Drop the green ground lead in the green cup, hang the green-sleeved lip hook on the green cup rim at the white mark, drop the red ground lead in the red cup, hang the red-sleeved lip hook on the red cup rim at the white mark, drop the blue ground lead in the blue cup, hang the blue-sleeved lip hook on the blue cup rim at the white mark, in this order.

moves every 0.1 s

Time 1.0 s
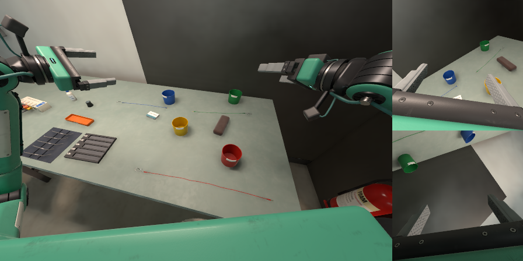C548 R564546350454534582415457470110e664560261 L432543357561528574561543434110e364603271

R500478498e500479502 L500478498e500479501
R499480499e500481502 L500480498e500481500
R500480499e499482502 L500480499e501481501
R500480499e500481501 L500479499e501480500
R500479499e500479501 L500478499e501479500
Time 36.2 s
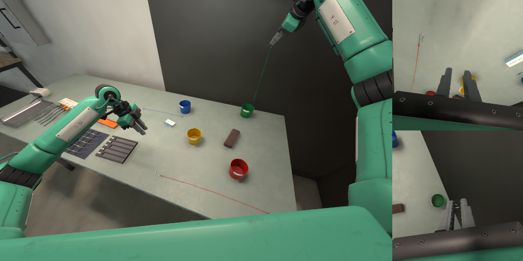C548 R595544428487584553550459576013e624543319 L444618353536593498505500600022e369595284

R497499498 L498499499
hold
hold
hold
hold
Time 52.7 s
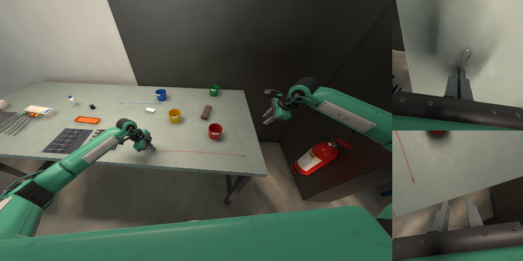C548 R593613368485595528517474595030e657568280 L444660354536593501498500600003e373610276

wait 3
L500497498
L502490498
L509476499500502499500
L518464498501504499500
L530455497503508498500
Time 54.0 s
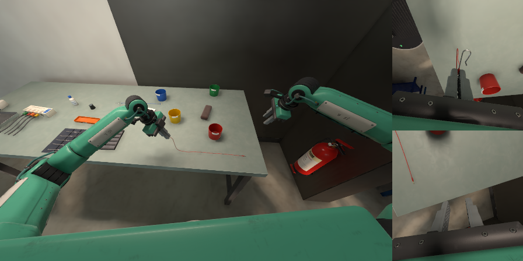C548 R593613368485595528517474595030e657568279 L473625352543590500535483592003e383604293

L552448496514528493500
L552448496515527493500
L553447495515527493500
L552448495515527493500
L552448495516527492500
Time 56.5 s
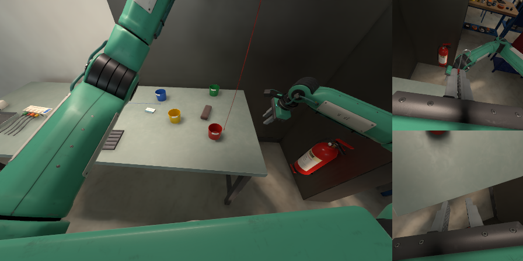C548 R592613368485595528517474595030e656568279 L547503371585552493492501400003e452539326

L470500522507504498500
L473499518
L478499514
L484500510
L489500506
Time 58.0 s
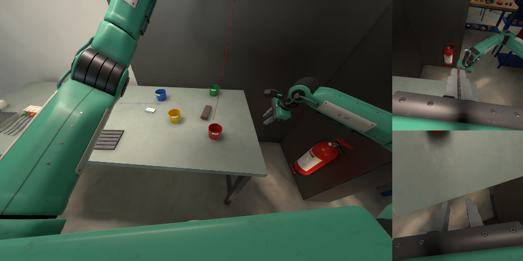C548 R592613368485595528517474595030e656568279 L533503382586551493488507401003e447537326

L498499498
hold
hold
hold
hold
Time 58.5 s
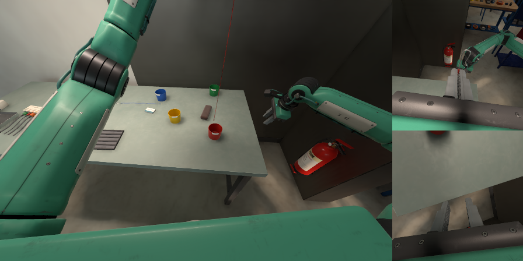C548 R592613368485595528517474595030e656568279 L533503382586551493488507401003e446537326

hold
hold
hold
hold
hold
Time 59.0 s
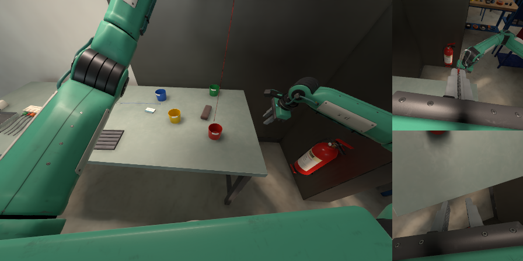C548 R592613368485595528517474595030e656568279 L533503382586551493488507401003e446537326

hold
hold
hold
hold
hold
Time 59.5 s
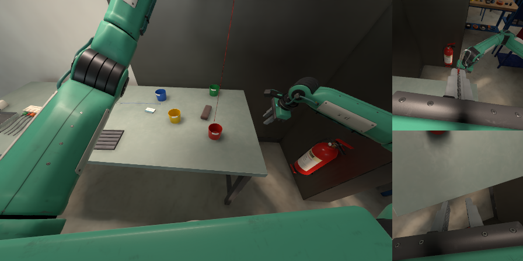C548 R592613368485595528517474595030e656568279 L533503382586551493488507401003e446537326

hold
hold
hold
hold
hold
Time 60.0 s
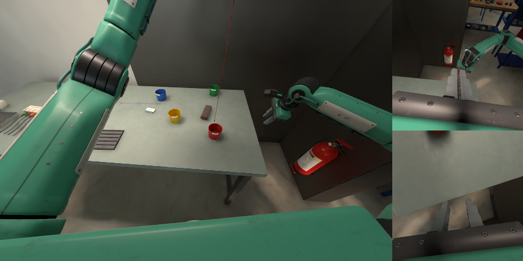C548 R592613368485595528517474595030e656568279 L533503382586551493488507401003e446537326

hold
hold
hold
hold
hold
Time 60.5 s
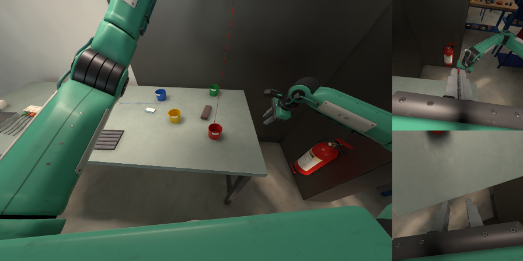C548 R592613368485595528517474595030e656568279 L533503382586551493488507401003e446537326

hold
hold
hold
hold
hold
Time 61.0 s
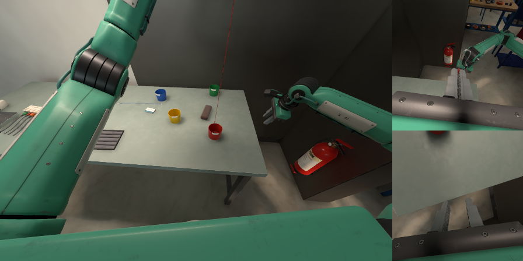C548 R592613368485595528517474595030e656568279 L533503382586551493488507401003e446537326

L499504498
L499510498
L498521498
L498530498
L499537497e495537503
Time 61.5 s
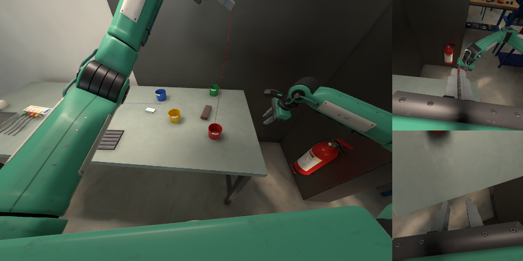C548 R592613368485595528517474595030e656568279 L533512382586551493488507401003e444545328

L499539496
L500538494
L499536492
L499538492
L499541494
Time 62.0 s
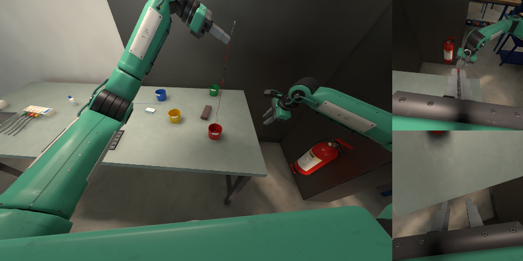C548 R592613368485595528517474595030e656568279 L533533379586551493488507401003e439565328

L499545497
L499548498501500501500
L499551498e496536492
L499551498501500501500
L499552498
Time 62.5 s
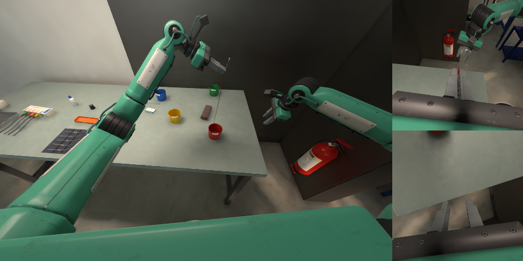C548 R592613368485595528517474595030e657568279 L534559379585552494488508401003e435583324

R498498499 L499552499501500501500
R493498499500500502500 L499552499
R485497499499499504500 L499551498501499501500
R472496498498497508500 L498552498e499529487
R459493498497496511500 L498551499e501528486
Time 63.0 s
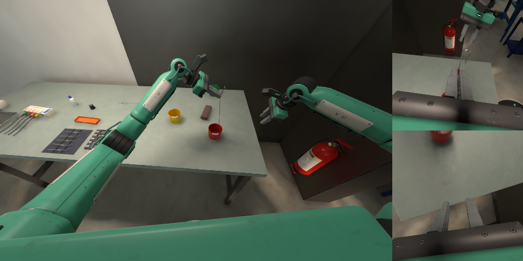C548 R586613368479594527517477596030e655569281 L533587379585553495489509401003e432599317

R448492498496495515500 L499552499501500501500
R442492499495495517500 L499552499
R442495499496495516500 L499550498
R446498500497496513500 L499549497501499501500
R452504502498497510500 L499546496
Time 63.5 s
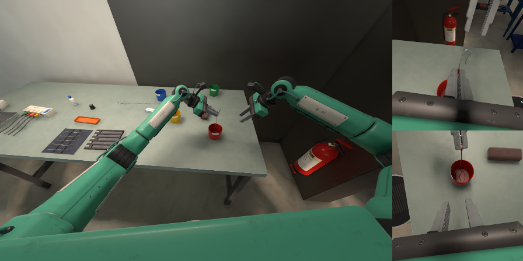C548 R558610368453586517513488598030e647576293 L534615379584554496489510401003e431612310

R458509504498498507500 L500541494
R466513505 L500535493e505516489
R473514505 L500529492
R481510503e488505512 L500520493
R488506501 L500512495
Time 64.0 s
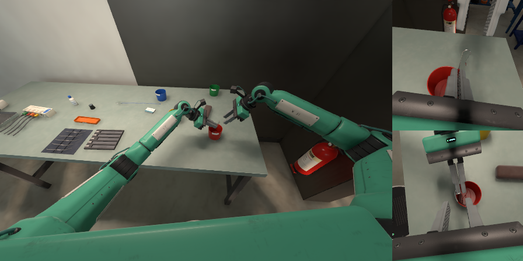C548 R541617371447584514512491599030e639582302 L534633376584554496489510401003e432620304

L499504497
R498500499
hold
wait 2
R499498499
L499498500
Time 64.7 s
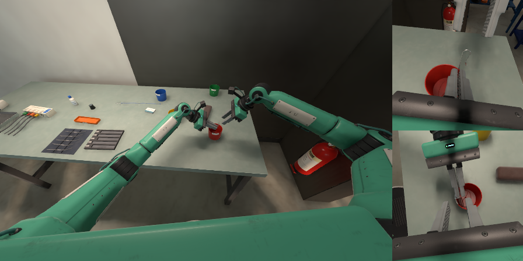C548 R540617372447584514512491599030e638582303 L534635375584554496489510401003e432620303

hold
R499499499
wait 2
R497503499500500500496
R494507500
R491512501
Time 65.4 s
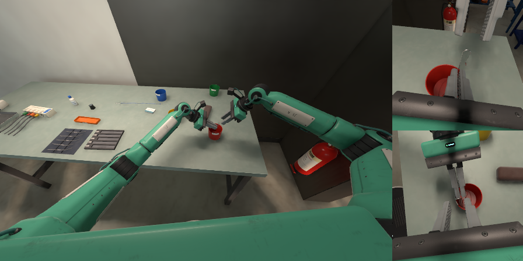C548 R539619372447583514512491599026e637583303 L534634376584554496489510401003e432620304

R489514502500500499500
R490513502
R493509501
R496504499501500500500
hold
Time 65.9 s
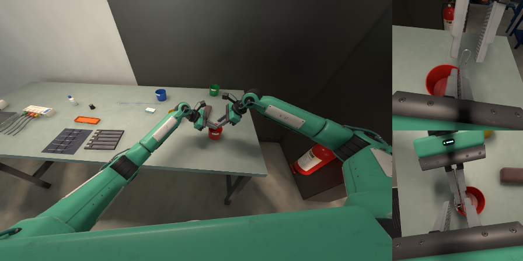C548 R535625373447584514512491599026e634586305 L534634376584554496489510401003e432620304

hold
R499499499500500500496
hold
R499499499500500500496
hold
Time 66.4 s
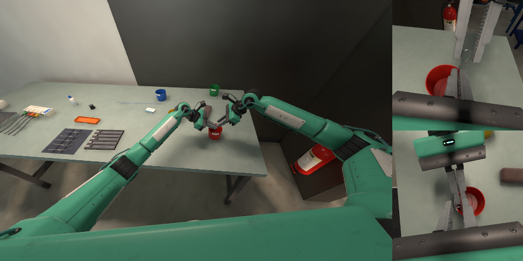C548 R535625373447584515512490599018e634586305 L534634376584554496489510401003e432620304

R499499499500500500496
hold
R499499499500500500496
hold
R499499498500500500497
R499499498500500500497
R499498499500500500497
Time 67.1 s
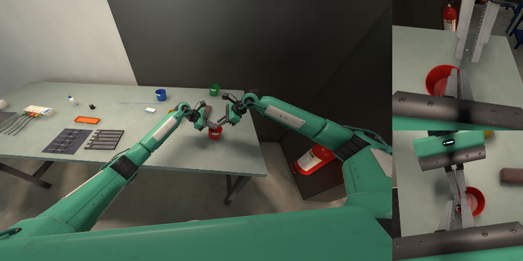C548 R535625373447584514512491599013e634586305 L534634376584554496489510401003e432620304

R499498499500500499506
hold
hold
hold
L500499499500500500513
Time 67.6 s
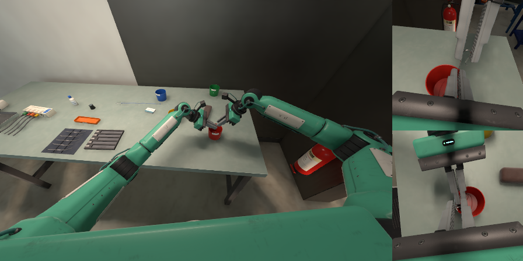C548 R535625373448584514512491599013e634586305 L534634376584554496489510401006e432620304

hold
hold
hold
L497497499
L493495499
R499501498 L485491499
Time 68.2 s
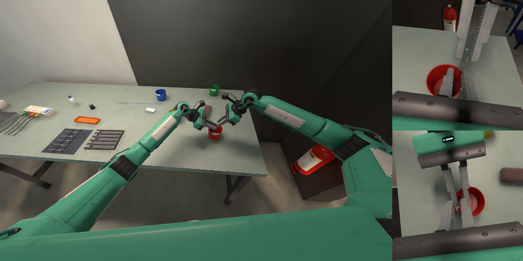C548 R535625373448584514512491599013e634586305 L533633376584554496489510401016e431620304

R498505497501500497500 L477485498501500501500
R496512496501501493500 L470481496502498505506
R493519495500501490500 L466479493503497509500
R492522495500501489500 L464479489504495514500
R494522496500501490500 L465480485505493519500e469484503
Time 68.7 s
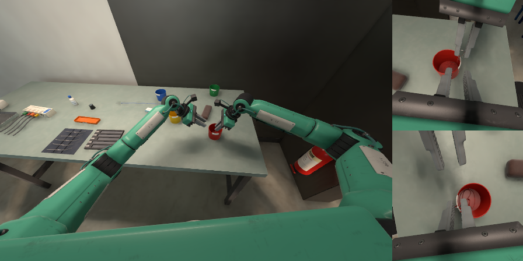C548 R533634371461591515512488599013e630587308 L516624373574567505494514401022e417616304

R497518496500501493500 L466480482506492522500
R499515498499501497500 L467481481506491523500
R499512499498500500500 L469482481506492522500
R499512500 L472484483505493520500
R500511500498500500500 L477487487504494516500
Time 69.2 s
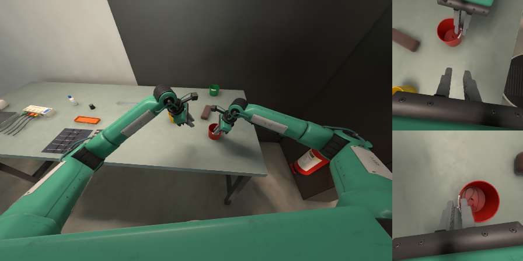C548 R533642372464592513512490599013e627590310 L500615364542588523501524403022e404604307

R500511500 L485491491503496511500
R500509500499500500500 L492496494501498506500
R500506499499500500500 L497498497
R500502499 L499499499500500501500
R499500499
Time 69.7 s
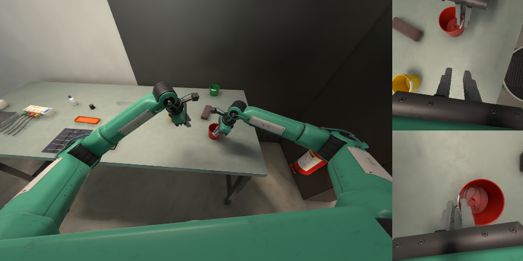C548 R533645372464593511512493599013e626591310 L497613362534591525502526404022e402600308

hold
hold
hold
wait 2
L500500498
hold
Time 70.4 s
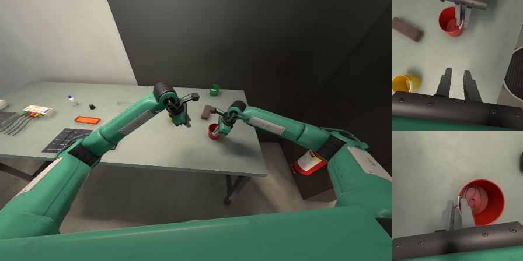C548 R533645372464593511512493599013e626591310 L497613362534591525502526404022e403600308

hold
hold
R500499499500500500510
R500499499500500500509
hold
hold
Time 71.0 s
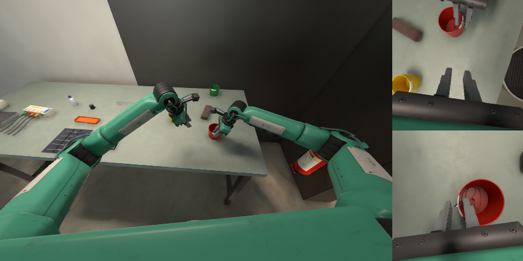C548 R533645372464593511512493599022e626591310 L497613362534591525502526404022e403600308

hold
hold
R499494499
R499487499
R500477499e501489504
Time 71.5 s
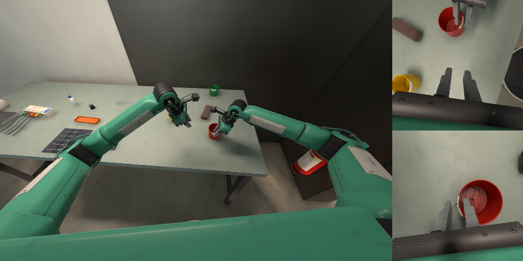C548 R533643372464593511512493599022e626591310 L497613362534591525502526404022e403600308

R500467498e502484505
R501458496502498499500
R503454492504495497500
R506455486506491494508
R510458479509487492500
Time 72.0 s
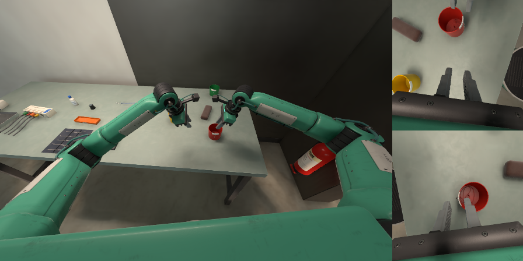C548 R534623369467593514504487599030e630581311 L497614362534591525502526404022e403601308

R514467474512483489500
R516478469513480486500
R516488470512480485500
R514495474510483487500
R510500481507487490500
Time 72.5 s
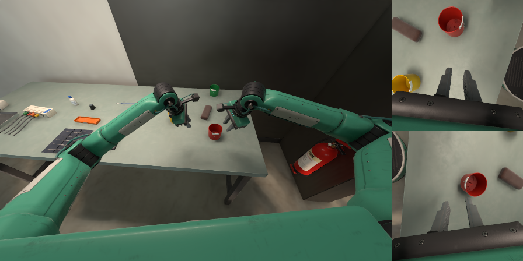C548 R542613355482595526468469589030e637573307 L497614362534591525502526404022e402601308

R506500488504492493500
R503499493502496496500
R501499496501498499500
hold
R499500499
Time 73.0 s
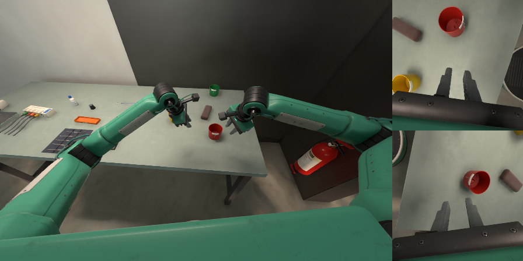C548 R545613351486595529458468585030e639572305 L497614362534591525502526404022e403601308

hold
B501502500
B503506499
B507513497
B512521495
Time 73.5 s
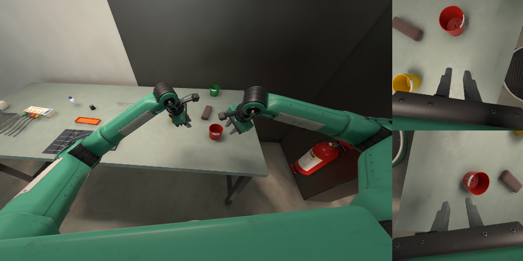C548 R544613352486595529458468585030e637573306 L497614363534591525502526404022e401601309

B516528494
R497499500 L497500500 B519534493
B522539492
B525545490
B528550489
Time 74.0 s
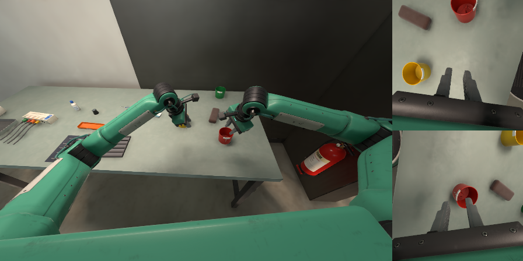C548 R544613351486595529458468585030e638572306 L497614362534591525502526404022e402601308

B530554489
B533557488
B534560487
B535562487
B535563487
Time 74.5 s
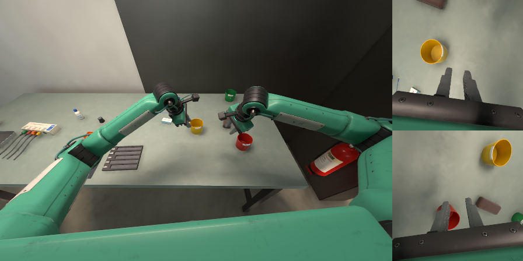C548 R544613351486595529458468585030e639572305 L497614362534591525502526403022e403601308

B536563487
B536563487
B535561487
B533558487
B531556488
